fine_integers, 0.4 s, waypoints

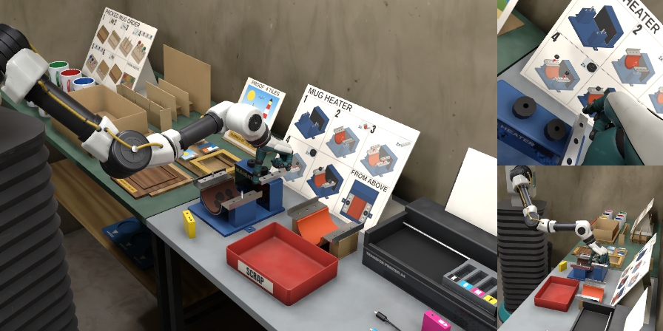R 517 -549 116, 0 0 -100, 95 -32 0, 70, tips 15 -12 123, 15 104 124, 6 43 74, -10 40 66, -21 40 59. Base. Camera -768 -1303 952, 74 48 -48, 54 -84 0
51712,-54914,11643,25498,18312,-19,7049,1478,-1195,12270,1528,10390,12432,615,4317,7424,-1020,4012,6572,-2124,3951,5895,0,0,0

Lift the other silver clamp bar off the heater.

51191,-53835,13910,25493,18307,-4,7071,1482,-1176,12250,1527,10586,12350,617,4318,7436,-1032,3988,6567,-2088,3949,5902,0,-6,1
